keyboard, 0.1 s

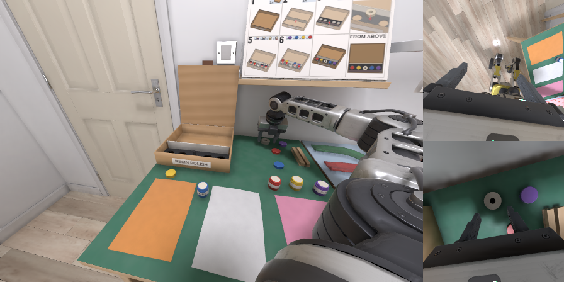R 264 330 589, 6 94 33, 98 0 -19, 58. L -367 -12 -32, 0 100 0, 74 0 67, 110. Base. Head -42 30. Camera 367, 0 50 87, 100 0 0

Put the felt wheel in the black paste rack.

R> d2 f2 w3 k1 x5
